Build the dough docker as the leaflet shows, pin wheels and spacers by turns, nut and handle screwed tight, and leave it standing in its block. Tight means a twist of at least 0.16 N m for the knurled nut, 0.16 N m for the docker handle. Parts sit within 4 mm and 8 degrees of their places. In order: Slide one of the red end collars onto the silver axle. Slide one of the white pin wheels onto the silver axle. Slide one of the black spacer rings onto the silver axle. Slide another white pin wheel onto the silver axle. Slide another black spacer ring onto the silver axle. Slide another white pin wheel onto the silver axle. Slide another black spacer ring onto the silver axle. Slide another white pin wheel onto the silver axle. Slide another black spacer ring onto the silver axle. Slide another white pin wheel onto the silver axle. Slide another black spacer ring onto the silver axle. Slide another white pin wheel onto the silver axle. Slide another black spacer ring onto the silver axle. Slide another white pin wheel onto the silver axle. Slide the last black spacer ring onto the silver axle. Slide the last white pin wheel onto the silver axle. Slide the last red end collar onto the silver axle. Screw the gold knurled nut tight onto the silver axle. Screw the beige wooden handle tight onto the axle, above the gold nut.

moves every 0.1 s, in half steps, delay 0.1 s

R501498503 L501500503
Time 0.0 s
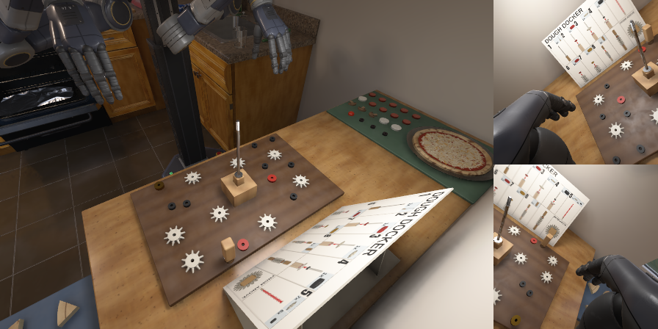C547 R427558363500600500554500416096t515488623i521606624m504606625r487607622l472604602e349550398 L513568421500600500446500584096t515512623i521394624m504394625r487393622l472396602e440560455

L503498503
L507496503496498498500
R500498504 L516490504493496495500e508510497
L524482504492494492500e518516492
L534476506489492489500e528522490
L543470507485492485500e537526489
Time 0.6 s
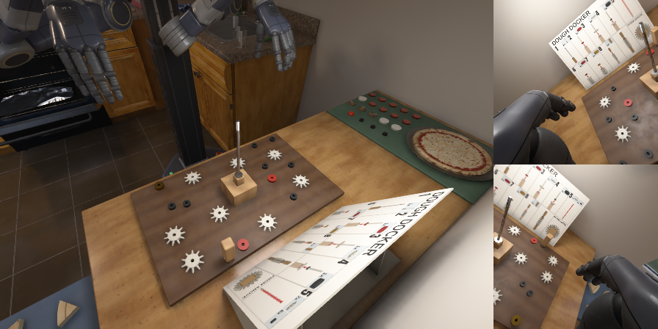C547 R427557363500600500554500416096t515488623i521606624m504606625r487607622l472604602e349550398 L516566421504600497443505582096t515512623i521394624m504394625r487393622l472396602e443562454

L549464507482492482500e543532490
L551456508481490479500e550536490
L552450511480490475500e555540492
L550446514477492471500e564546496
L548444515476494469500e573550502
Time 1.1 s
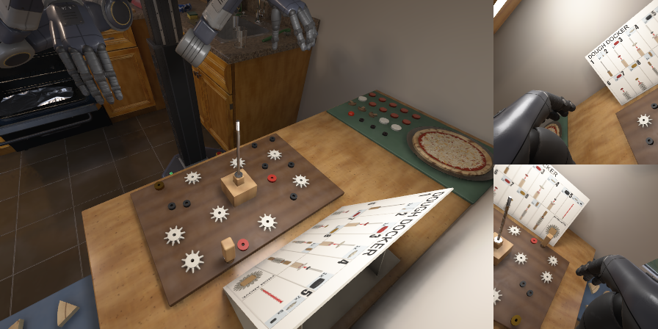C547 R427558363500600500554500416096t515488623i521606624m504606625r487607622l472604602e349550398 L530555422523595481440529574096t515512623i521394624m504394625r487393622l472396602e455570451

L541442515480496466500e577552508
L531442515480500464500e582552516
L519448512482504465500e583554524
L508454508484508465500e584554532
L498462504488512467500e585550541
